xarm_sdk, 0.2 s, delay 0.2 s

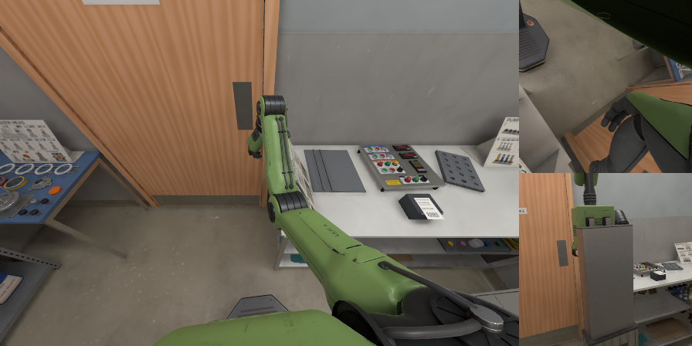R 639 -90 353, 42 -44 -80, -7 86 -51, 55, tips 15 12 124, 24 82 125, 7 82 125, -10 40 66. Base. Camera 127 -9 821, 64 -7 -76, -10 -99 0
arm.set_servo_cartesian([638.8, -89.9, 353.1, -147.3, 19.0, -163.3])
arm.set_gripper_position(487)
arm.move_thumb(15.3, 11.6, 124.0)
arm.move_index(23.7, 81.6, 125.2)
arm.move_middle(6.6, 81.8, 125.0)
arm.move_ring(-9.9, 39.8, 65.9)
base.move(0.0, 0.0, 0.0)

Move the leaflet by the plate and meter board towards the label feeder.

arm.set_servo_cartesian([639.0, -90.1, 353.3, -147.3, 19.0, -163.3])
arm.set_gripper_position(486)
arm.move_thumb(15.4, 11.7, 124.1)
arm.move_index(23.6, 81.3, 125.1)
arm.move_middle(6.5, 82.1, 124.7)
arm.move_ring(-9.9, 39.8, 66.0)
base.move(0.0, 0.0, -5.7)
